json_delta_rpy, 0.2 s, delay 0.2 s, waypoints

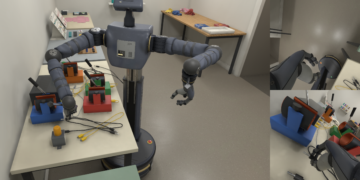R 457 -278 864, 5 -10 -99, -90 -44 0, 10, tips 15 35 124, 23 60 126, 6 60 125, -10 41 58, -22 41 53. L 442 372 1132, -23 -63 -74, 14 -78 62, 28, tips 15 -25 125, 24 -68 126, 6 -68 126, -10 -40 66, -22 -39 59. Base. Camera 1341 370 1711, -83 -20 -52, -26 97 4

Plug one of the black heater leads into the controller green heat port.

{"right": {"position": {"x": -85.6, "y": -34.6, "z": 46.8}, "rotation": {"roll": 0.3, "pitch": -0.1, "yaw": 0.1}, "grip": 0.00, "thumb": {"thumb_x": 2.5, "thumb_y": 22.6, "thumb_z": -8.7}, "index": {"index_x": -1.8, "index_y": -11.7, "index_z": -4.0}, "middle": {"middle_x": -0.6, "middle_y": -9.1, "middle_z": -4.2}, "ring": {"ring_x": 0.0, "ring_y": 1.0, "ring_z": -2.0}, "little": {"little_x": 0.0, "little_y": 1.0, "little_z": -2.0}}, "left": {"position": {"x": -1.2, "y": 0.2, "z": 0.3}, "rotation": {"roll": 0.6, "pitch": -0.3, "yaw": 0.6}, "thumb": {"thumb_x": 0.1, "thumb_y": 0.3, "thumb_z": 0.1}, "index": {"index_x": 0.0, "index_y": -0.1, "index_z": 0.0}, "middle": {"middle_x": 0.0, "middle_y": -0.1, "middle_z": 0.0}, "ring": {"ring_x": -0.1, "ring_y": -0.3, "ring_z": -0.7}, "little": {"little_x": 0.4, "little_y": -0.2, "little_z": -0.7}}, "base": {"forward": -0.2, "left": 0.0, "turn_left": 0.0}}
